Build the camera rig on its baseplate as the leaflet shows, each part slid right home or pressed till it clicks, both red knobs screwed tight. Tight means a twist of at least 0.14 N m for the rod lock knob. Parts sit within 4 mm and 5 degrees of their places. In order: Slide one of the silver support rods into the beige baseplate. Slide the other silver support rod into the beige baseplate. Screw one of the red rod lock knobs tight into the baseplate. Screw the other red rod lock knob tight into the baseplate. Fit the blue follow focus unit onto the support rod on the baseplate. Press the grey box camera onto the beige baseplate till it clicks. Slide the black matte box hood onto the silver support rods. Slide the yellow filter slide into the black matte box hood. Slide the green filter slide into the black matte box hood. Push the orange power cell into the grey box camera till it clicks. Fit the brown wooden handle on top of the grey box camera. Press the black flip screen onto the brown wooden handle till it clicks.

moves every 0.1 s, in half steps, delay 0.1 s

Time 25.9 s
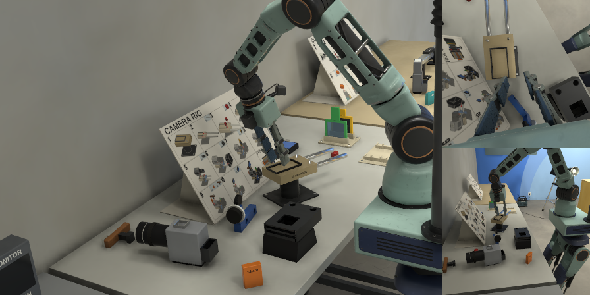C522 R521673664528594518567494426039e541557590

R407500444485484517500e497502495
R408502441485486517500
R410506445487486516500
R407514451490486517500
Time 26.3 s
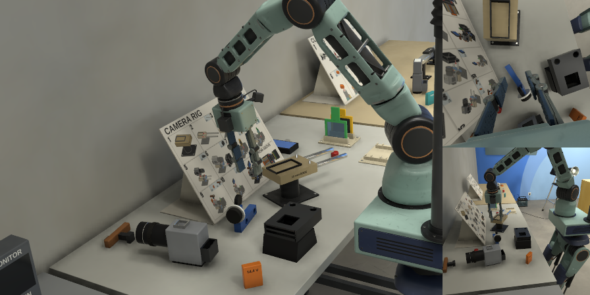C522 R499673649514599508577495436047e541558589

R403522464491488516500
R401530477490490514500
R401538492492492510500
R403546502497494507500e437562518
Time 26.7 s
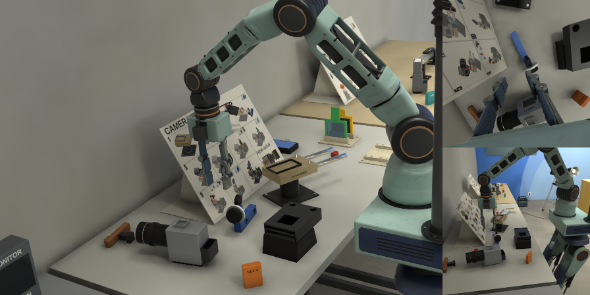C522 R478677641503600502583498444047e534563592

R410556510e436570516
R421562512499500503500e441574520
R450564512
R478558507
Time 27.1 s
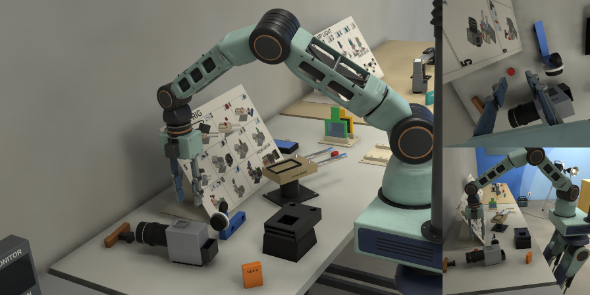C522 R458689641501600500584499446047e521578596

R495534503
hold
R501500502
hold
